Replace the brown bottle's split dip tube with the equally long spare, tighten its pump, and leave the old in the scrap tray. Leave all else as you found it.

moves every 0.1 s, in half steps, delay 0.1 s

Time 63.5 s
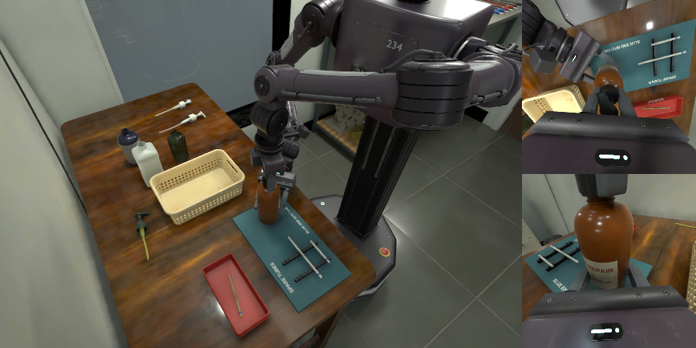C547 R504680385469531410405501532062e519636520 L505654390501600500520500402032e561559349

L504500501500588500500
L504500501500602500500
L502498500500606500500e499470518
L502498500500608500500
L504498501500608498500e498470522
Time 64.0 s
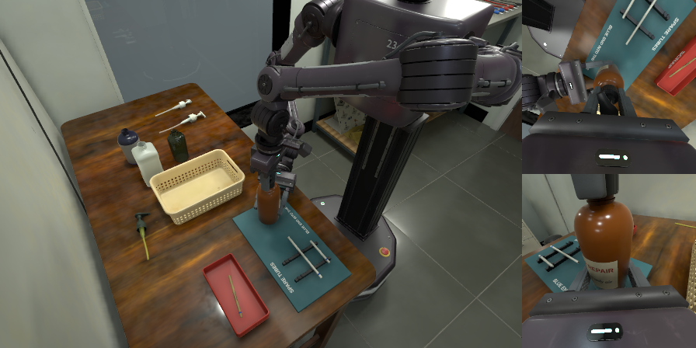C547 R504680385469531410405501533062e519636520 L505654390500600500442500418032e562553352

L504500501500608498500
L504500501500608500500e500468526
L504498501500608500500
L504498501498608500500
L504500501498608498500
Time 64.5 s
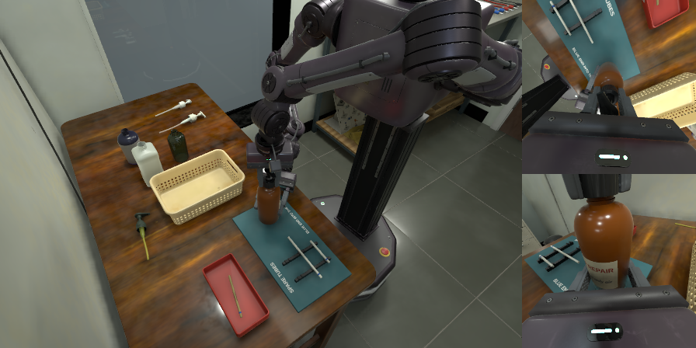C547 R504680385469530410405501532062e519636520 L505654390500600500400500508032e562544358

L504500499498608498500
L504498499498608500500e498492514
L504498499498608500500e497500504
L504500499498608500500e495504503
L504500499498606500500e495504503
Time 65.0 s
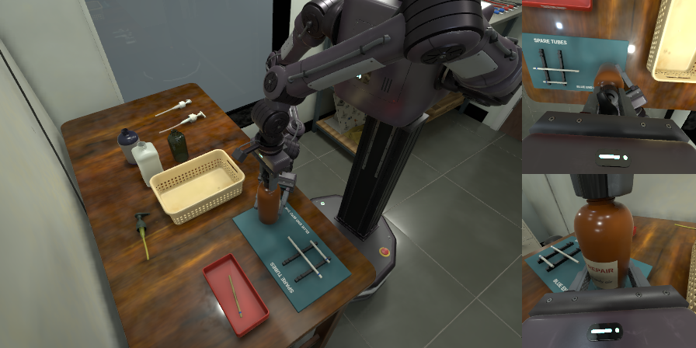C547 R504680385469530410405500532062e519636520 L505654390500600501457499590032e562540362

L502500498498606500500e497502504
L502498498498608500500e497500506
L505498497498608500500e497502504
L505500497498608500500e498504500
L502500498498598500500
